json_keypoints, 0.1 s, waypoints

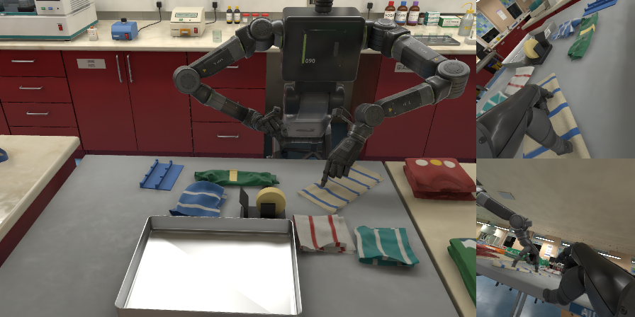R 286 -139 851, 73 53 -43, 50 0 86, 40, tips 15 9 124, 15 84 126, 6 43 74, -10 40 66, -21 39 59. L 472 9 813, -6 -6 -100, -72 69 0, 69, tips 15 9 123, 15 -106 123, 6 -44 75, -10 -41 66, -21 -39 59. Base. Camera 1567 -259 1520, -86 -3 -51, -3 100 0
{"right": {"points": [197.8, -202.8, 902.1, 270.6, -139.0, 825.1, 300.6, -139.0, 876.6], "thumb": [14.9, 9.3, 124.2], "index": [15.1, 84.4, 125.6], "middle": [6.3, 43.2, 74.3], "ring": [-9.9, 40.2, 65.9], "little": [-21.4, 39.2, 59.4]}, "left": {"points": [478.5, 16.0, 932.2, 439.6, 39.8, 812.5, 503.9, -22.0, 812.6], "thumb": [15.4, 9.2, 122.7], "index": [15.0, -106.0, 123.5], "middle": [5.7, -44.0, 74.8], "ring": [-10.1, -40.7, 66.1], "little": [-21.1, -39.2, 59.4]}, "base": [0.0, 0.0, 0.000]}

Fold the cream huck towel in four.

{"right": {"points": [197.8, -202.0, 902.8, 270.5, -138.5, 825.5, 300.7, -138.4, 877.1], "thumb": [14.7, 9.9, 124.2], "index": [15.2, 84.2, 125.6], "middle": [6.3, 42.6, 73.7], "ring": [-9.9, 40.1, 66.4], "little": [-20.8, 39.3, 58.3]}, "left": {"points": [470.3, 13.4, 929.7, 425.1, 21.0, 810.4, 503.0, -19.7, 810.7], "thumb": [16.4, 7.4, 123.2], "index": [14.8, -110.8, 120.6], "middle": [5.7, -44.0, 74.7], "ring": [-10.2, -40.7, 66.2], "little": [-20.8, -39.3, 59.5]}, "base": [-0.2, 0.8, 0.000]}
